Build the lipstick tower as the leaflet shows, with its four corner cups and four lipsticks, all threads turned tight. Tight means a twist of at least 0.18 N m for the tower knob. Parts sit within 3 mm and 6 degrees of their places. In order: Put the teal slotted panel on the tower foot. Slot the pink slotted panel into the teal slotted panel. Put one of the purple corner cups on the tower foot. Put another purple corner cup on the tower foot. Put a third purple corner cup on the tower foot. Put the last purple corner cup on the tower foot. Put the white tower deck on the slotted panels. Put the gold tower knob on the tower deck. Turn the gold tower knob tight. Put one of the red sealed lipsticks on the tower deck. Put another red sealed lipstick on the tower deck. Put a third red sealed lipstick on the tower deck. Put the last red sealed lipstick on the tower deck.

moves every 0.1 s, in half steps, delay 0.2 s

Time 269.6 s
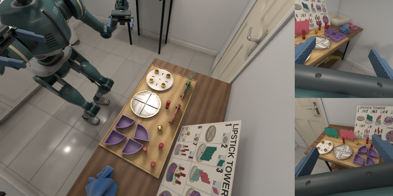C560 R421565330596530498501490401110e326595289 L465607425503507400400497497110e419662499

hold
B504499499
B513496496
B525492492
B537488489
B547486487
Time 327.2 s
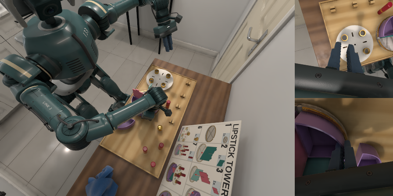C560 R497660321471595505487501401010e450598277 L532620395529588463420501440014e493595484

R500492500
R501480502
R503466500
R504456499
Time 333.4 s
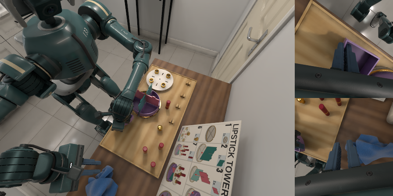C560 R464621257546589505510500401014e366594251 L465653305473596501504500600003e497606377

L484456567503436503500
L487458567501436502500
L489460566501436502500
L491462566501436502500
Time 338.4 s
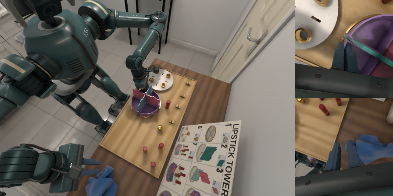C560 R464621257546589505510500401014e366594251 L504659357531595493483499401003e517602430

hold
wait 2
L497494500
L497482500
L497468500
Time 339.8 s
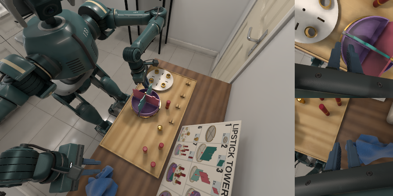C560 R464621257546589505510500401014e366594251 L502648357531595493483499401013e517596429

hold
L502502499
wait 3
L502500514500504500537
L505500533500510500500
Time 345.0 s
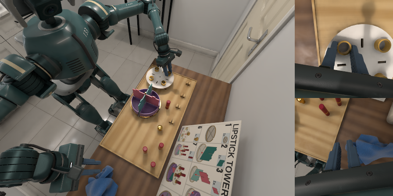C560 R464621257546589505510500401014e366594251 L535654385528593476434501425027e503600472

L505414448
L505428427
L500456409
L492476400
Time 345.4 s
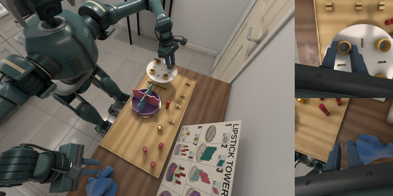C560 R464621258546589505510500401014e366594251 L536633378528593477434501425027e507592465

L471486403
L448484413
L431486427e509476431
L423490440
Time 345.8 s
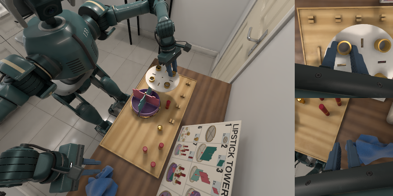C560 R464621257546589505510500401014e366594251 L533626358528593477434501425027e514587446

L431502454
L443514465
L467522481
L485524492
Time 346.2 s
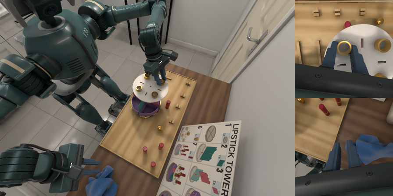C560 R464621257546589505510500401014e366594251 L518624345529593477434502425027e515583432

L496516498
hold
hold
hold
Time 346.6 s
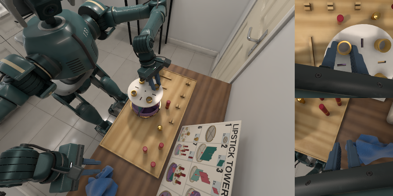C560 R464621257546589505510500401014e366594251 L513629342529593476434501425027e516585428

L501500502
L501506502
L498510501
L498510501
L500510500
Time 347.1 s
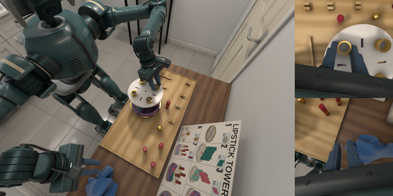C560 R464621257546589505510500401014e366594251 L513630342529593476434501425027e516585429

L500512500
L500512500
L500510500
L500510500
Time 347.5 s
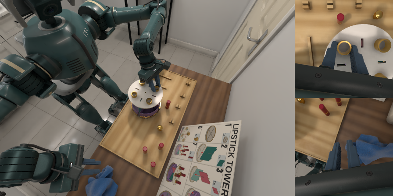C560 R464621257546589505510500401014e366594251 L513633342529593476434501425027e516587429

L500510500
L500506500
L498502501
hold
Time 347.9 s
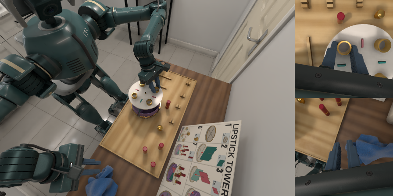C560 R464621257546589505510500401014e366594251 L513635342529593476434501425027e516588429

hold
hold
L502502499500500500515
hold
L500502500
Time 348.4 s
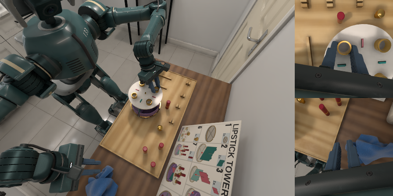C560 R464621257546589505510500401014e366594251 L513635342528593476434501425027e516588429

hold
hold
hold
L498492501
L494480505
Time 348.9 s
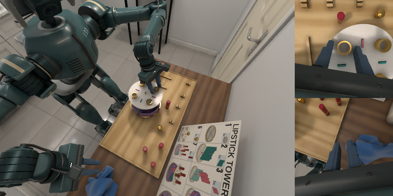C560 R464621257546589505510500401014e366594251 L513635342528593476434501425042e516588429

L490468506
L487460509
L488462511
L491470508
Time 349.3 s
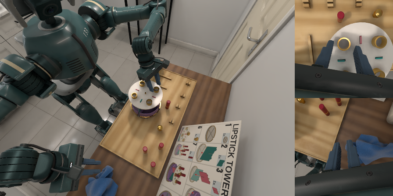C560 R464621257546589505510500401014e366594251 L512630343529593476434501425042e516586429

L495482504
hold
L500498500
hold
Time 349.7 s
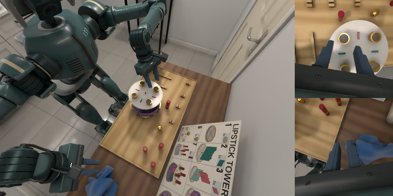C560 R464621257546589505510500401014e366594251 L510625345529593476434501425042e515583430

hold
R512508511497494503532 L506498513
R528516523497486505500 L515498532497504500500
R546526540495476510500 L525496555496506498500
R558536551492470512500 L532494573497508497500e487506591
R567542558489466515500 L536492583496510495500
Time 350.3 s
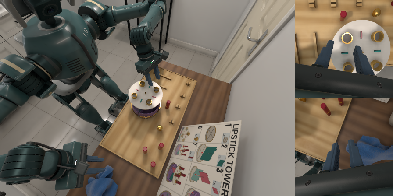C560 R467622260544590506515499401024e370593250 L511624348528593475433501426042e515584435

R570542559489464515500 L537492587496510495500
R571544560489462515500 L538492592496510495500
R571544560489462515500 L538492589496512495500
R571544560489462515500 L538492589496510495500
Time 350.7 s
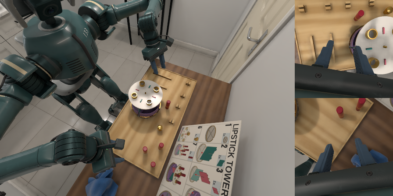C560 R480631272532594509540495408046e390591248 L519623365529591471428501431042e511586456

R571542560489462512500 L538492586497510497500
R570542558489462512500 L533492574497508497500
R570542558489464515500 L526494560497506497500
R570544558489464515500e607502561 L517496544499504498500
